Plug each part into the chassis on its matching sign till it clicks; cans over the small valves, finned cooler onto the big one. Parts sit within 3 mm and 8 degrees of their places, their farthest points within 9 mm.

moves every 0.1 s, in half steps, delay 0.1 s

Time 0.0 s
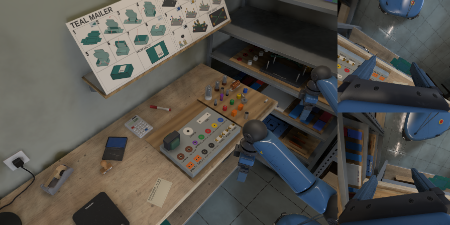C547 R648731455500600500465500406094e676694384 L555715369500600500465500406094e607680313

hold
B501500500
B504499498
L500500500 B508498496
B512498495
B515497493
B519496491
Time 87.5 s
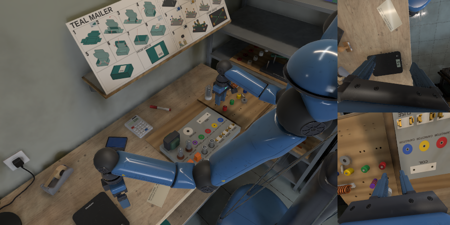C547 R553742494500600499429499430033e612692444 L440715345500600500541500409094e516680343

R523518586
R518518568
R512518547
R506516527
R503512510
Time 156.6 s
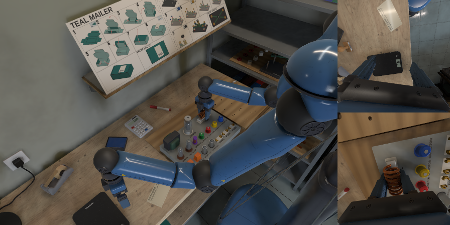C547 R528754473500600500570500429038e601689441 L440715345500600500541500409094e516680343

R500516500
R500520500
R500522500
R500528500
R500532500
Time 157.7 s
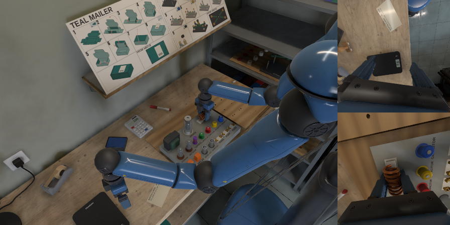C547 R528756473500600500570500429038e600689441 L440715345500600500541500409094e516680343

R500500500
hold
hold
R504494498
R502484498
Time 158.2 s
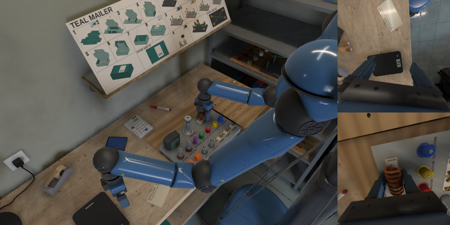C547 R528756473500600500570500429047e600689441 L439715345500600500541500409094e516680343

R500472500
R500458502
R506446502
R525446508
R547456516502500498478
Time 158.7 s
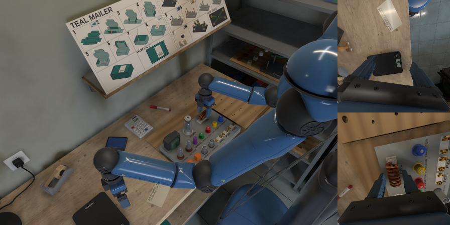C547 R529745474500600500570500429047e603690440 L439715345500600500541500409094e516680343

R576470526504500496500
R597480534504500494500
R609492539505500492500
R613500542507500493500
R615506542507500493500
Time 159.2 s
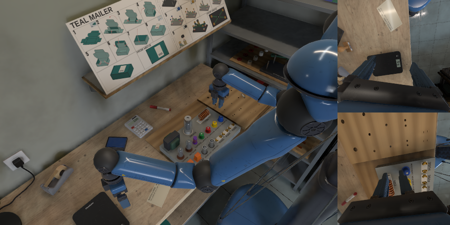C547 R553739482504600504570500429025e618694436 L440715345500600500541500409094e516680343

R613512540507500493500
R615516542507500493500
R615518542507500493500
R613520542507500493500
R613524542507500493500
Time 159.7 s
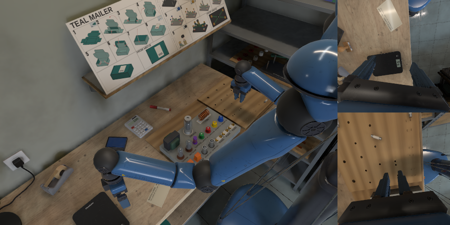C547 R584742493510599509570500429025e630695426 L440715345500600500541500409094e516680343

R613528542507500493500
R611530539507500493500
R603530539507500493500
R593532534506500495500
R576532528506500495500
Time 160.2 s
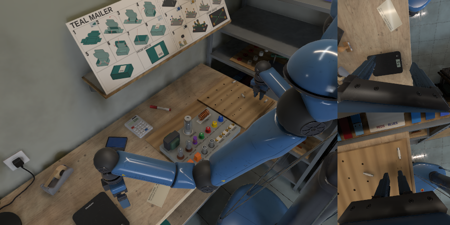C547 R614750504515598514570500429025e631694420 L440715345500600500541500409094e516680343

R558530521
R535522515
R517516507502500498500
R508510503
hold
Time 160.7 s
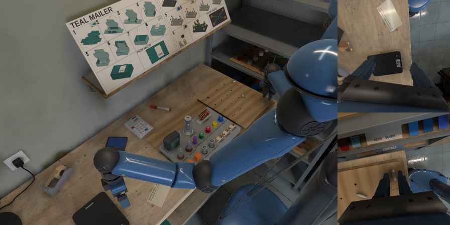C547 R625756508517597517570500429025e630694420 L440715345500600500541500409094e516680343

hold
hold
hold
R500506502500498500500
R498514504500496500500
R498518504
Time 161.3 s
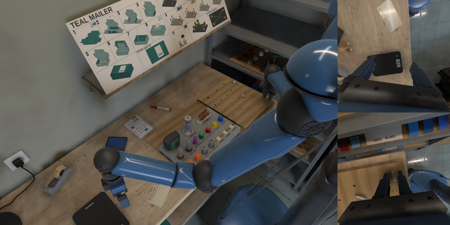C547 R625757508517597517571500429025e630694420 L440715345500600500541500409094e516680343

R500520502500498500500
R500516500
R500510500
R500504500
hold
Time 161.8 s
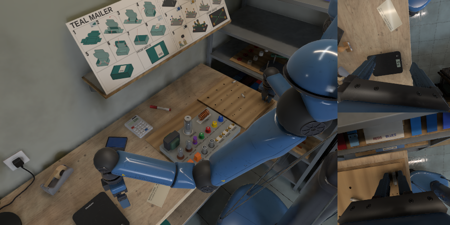C547 R625761509517597517572500430025e630694421 L440715345500600500541500409094e516680343

hold
R500500500500500500475
hold
hold
hold
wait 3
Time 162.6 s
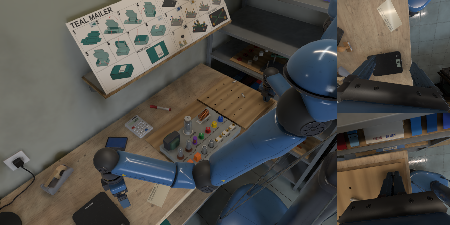C547 R625761509517597517572500430008e630694421 L440715345500600500541500409094e516680343

hold
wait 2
R494490496
R485482491
R464476477
R439474465
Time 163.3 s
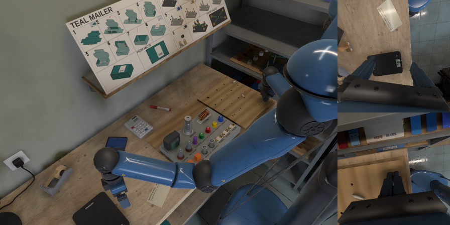C547 R621758506517597518572500430008e631694419 L440715345500600500541500409094e516680343

R418476453
R406478444
R401480438
R401484434
R403486432498502502500
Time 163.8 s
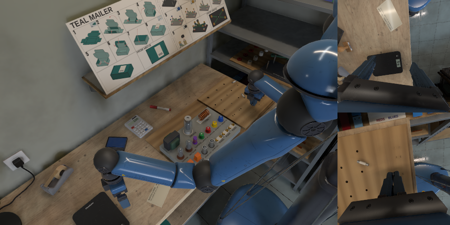C547 R596752491518597518572500430008e637694419 L440715345500600500541500409094e516680343

R406486428
R408488424
R410490420
R413490416
R417492413
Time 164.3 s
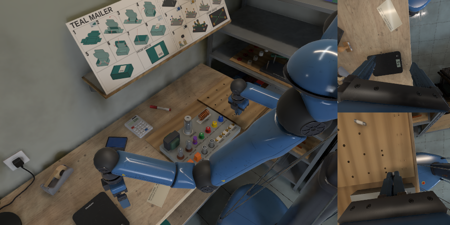C547 R571749470518597518571500430008e633694426 L440715345500600500541500409094e516680343

R419494409498502502500
R423496407
R431500410
R437504418
R450506432498502500500
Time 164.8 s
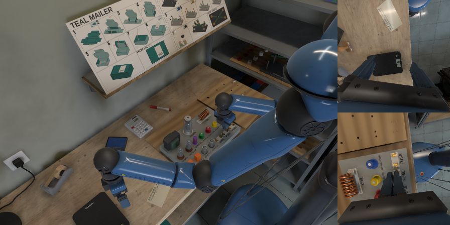C547 R551748446517597518571500429008e621694429 L440715345500600500541500409094e516680343

R462508447
R477512468
R487512485
R495506494
hold
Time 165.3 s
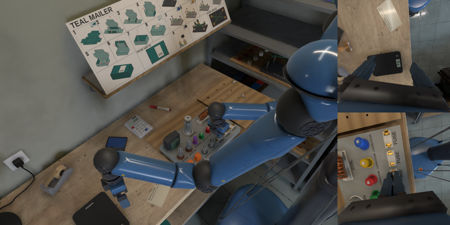C547 R545751437518597517570500429008e615694428 L440715345500600500541500409094e516680343

R500500500
hold
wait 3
R502504500
R502510500
R502512500
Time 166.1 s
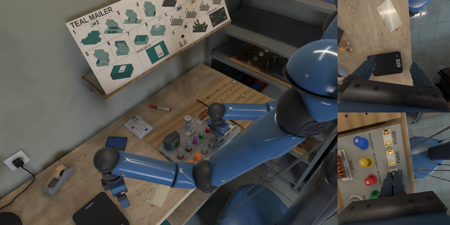C547 R545752437517597517570500429008e615694428 L440715345500600500541500409094e516680343

R502514500
R500512500
R500512500
R500518500
R500522500
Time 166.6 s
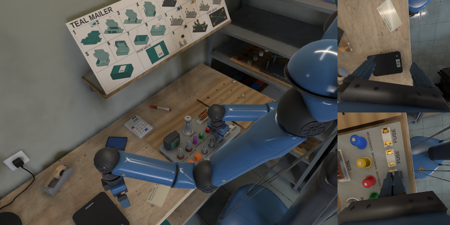C547 R545754437517597517570500429008e614693428 L440715345500600500541500409094e516680343

R502520500
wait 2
R502508500500500500510
R502502500500500500512
R502500500
hold
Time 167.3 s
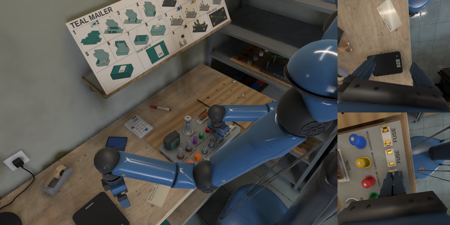C547 R545755437517597517570500429008e615694428 L440715345500600500541500409094e516680343

hold
R500496500
R500484502
R501472508
R510464527
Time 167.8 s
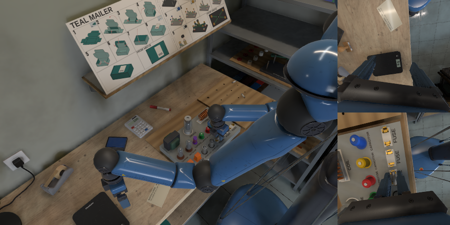C547 R545752438517597517570500429020e615694428 L440715345500600500541500409094e516680343

R518460550500502498505
R528466577500504500500
R534474597500506500500
R539484610500506500500
R540490618500506500500
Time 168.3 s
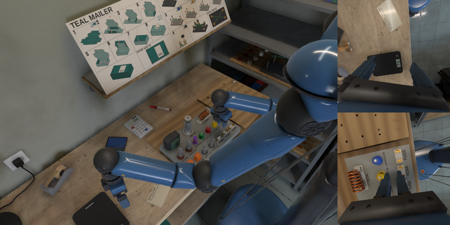C547 R552744457518597516568500426023e620694431 L440715345500600500541500409094e516680343

R542496622502506498500
R542500620502504498500
R542504620502504500500
R542506620502506500500
R540508622502506500500
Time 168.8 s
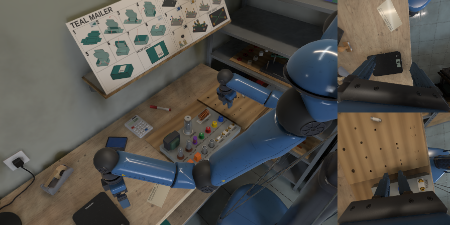C547 R564743490518597515564500423025e618694437 L440715345500600500541500409094e516680343

R540510622502506500500
R542512622502506498500
R540516620502506498500
R540518620502504500500
R540518620502504500500
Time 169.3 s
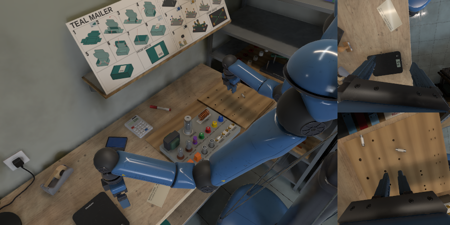C547 R575747523520597514559499419025e611690453 L440715345500600500541500409094e516680343

R538522616502506500500
R535524605502506500500
R529522587
R521520566502502500500
R513520541
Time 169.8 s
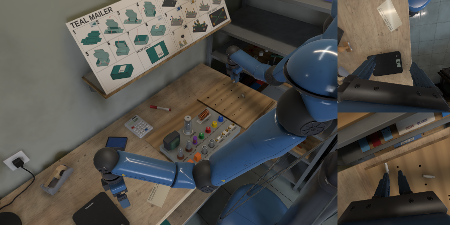C547 R585753551520597513555500417025e607680474 L440715345500600500541500409094e516680343

R506516521
R501508508
hold
hold
hold
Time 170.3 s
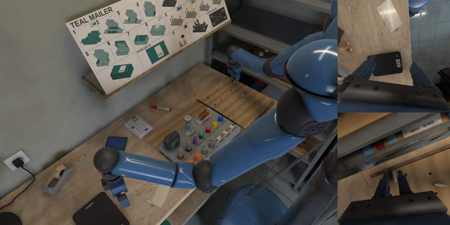C547 R586756555520597514555500417025e606677477 L440715345500600500541500409094e516680343

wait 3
R500500500
hold
hold
R500506500
R498514500
R498518500
R500518500
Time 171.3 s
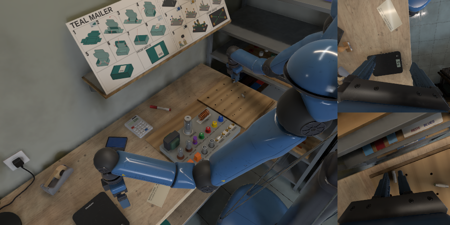C547 R586758555520597514555500417025e606676478 L440715345500600500541500409094e516680343

R500514500
R500510502
hold
hold
hold
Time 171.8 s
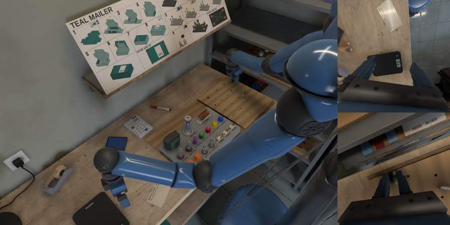C547 R586761555520597514555500417025e605675480 L440715345500600500541500409094e516680343

R500500498500502500475
hold
hold
hold
hold
hold
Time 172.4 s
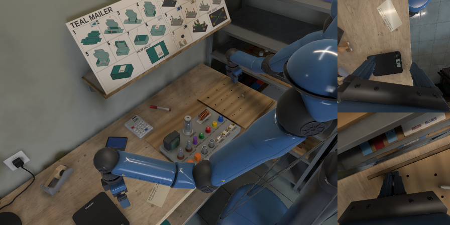C547 R586761555520597513554500416008e605675480 L440715345500600500541500409094e516680343

hold
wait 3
R501490492500498500500
R500480480
R498476452500498500500
R494474423500496500500
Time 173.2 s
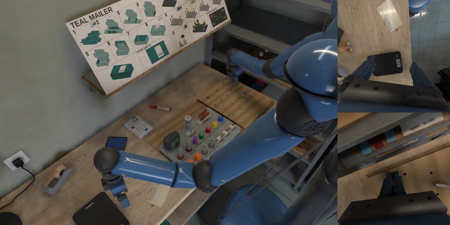C547 R586758550520597514555500417008e607681472 L440715345500600500541500409094e516680343

R493476397500494500500
R492478383498494500500
R488480379498494500500
R484484378500494498500
R480486378498494498500
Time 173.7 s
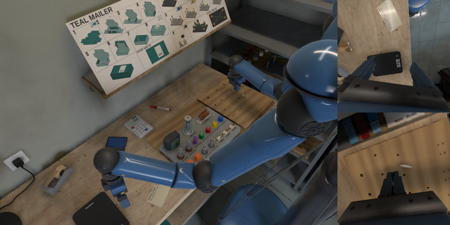C547 R582752519519597516560501420008e617692445 L440715345500600500541500409094e516680343

R474488379498494500500
R470490381498494502500
R466490381498494500500
R460492382498494500500
R456494384500494500500
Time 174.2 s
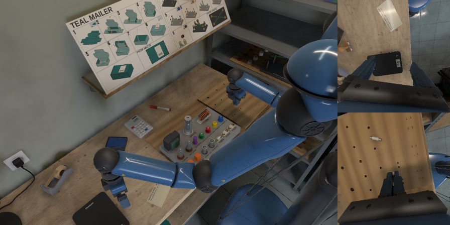C547 R573749486519597516565500424008e627695430 L440715345500600500541500409094e516680343

R451496386498494500500
R449498387498494502500
R447500393498496502500
R450504403498496500500
R457506420498496500500
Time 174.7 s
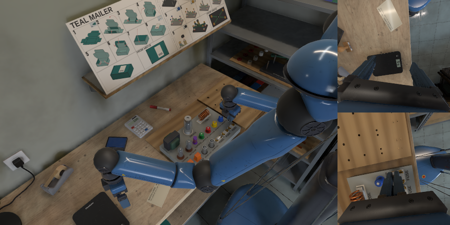C547 R560748457518597517569500427008e627695429 L440715345500600500541500409094e516680343

R465510437498496500500
R477512460
R490514479
hold
R498502498500500502500
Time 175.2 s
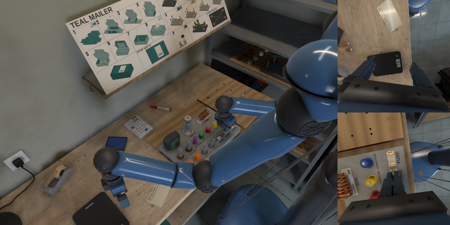C547 R555751447518597517570500429008e624695429 L440715345500600500541500409094e516680343

hold
hold
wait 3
R500504500
R500510500
R500512500
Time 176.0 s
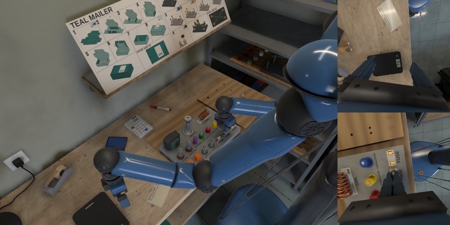C547 R555752447517597517570500429008e624695429 L440715345500600500541500409094e516680343

R500514500
R500514500
R500512500
R500518500
R500522500
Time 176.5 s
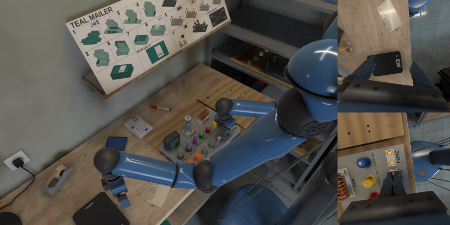C547 R555754447517597517570500429008e624694429 L440715345500600500541500409094e516680343

hold
R502518500
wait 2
R502508502498500500510
R502502500498500500512
R502500500
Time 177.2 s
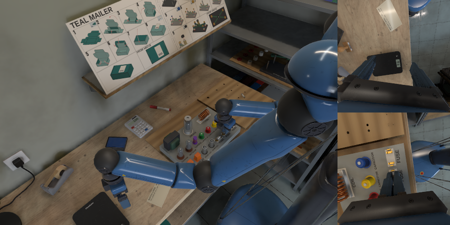C547 R555755447517597517570500429008e624695429 L440715345500600500541500409094e516680343

R500500500500500500500
hold
hold
hold
R500498502
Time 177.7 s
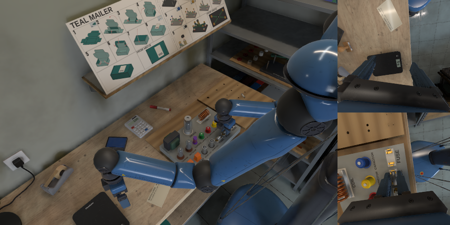C547 R555755447517597517570500429020e624695429 L440715345500600500541500409094e516680343

R502488504500502500500
R507478511500508500500
R521474534500528500500
R535474559500550500505
R546480576500562500500
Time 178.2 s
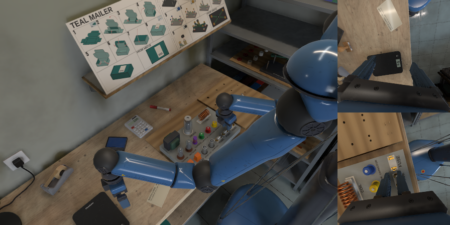C547 R559749454520597513553500415020e625695429 L440715345500600500541500409094e516680343

R549486584500568500500
R549490588500572498500
R549492588500574498500
R549496588502574498500
R547498588502572498500
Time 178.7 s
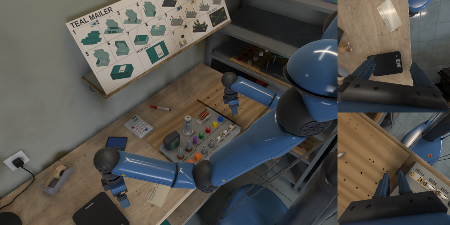C547 R572747478524597496488499401025e623694433 L440715345500600500541500409094e516680343

R547500588502572500500
R547502588502572500500
R545506588500572498500
R545510590500572498500
R543516586502570500500
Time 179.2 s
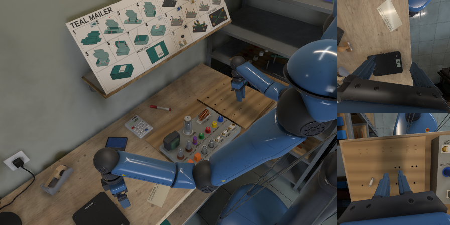C547 R585748502516597482427499432025e618692446 L440715345500600500541500409094e516680343

R539520580502564500500
R533524565500552498500
R524528548500538498500
R512526527502522500500
R505518512502510500500
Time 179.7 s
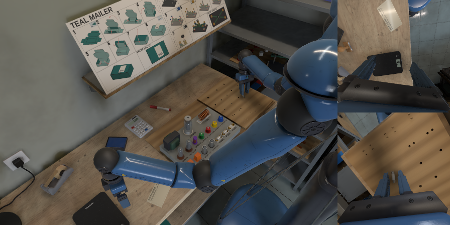C547 R593755518507597476405500469025e617689458 L440715345500600500541500409094e516680343

R502510502
hold
hold
hold
hold
R500506500
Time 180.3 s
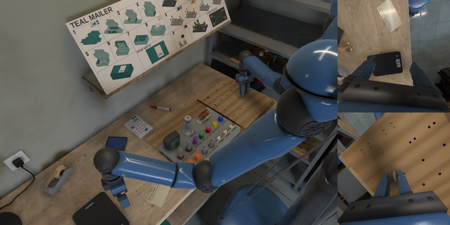C547 R593756518507597477404500471025e617689458 L440715345500600500541500409094e516680343

R500514500
R500518500
R500518500
R500514500
R500510500
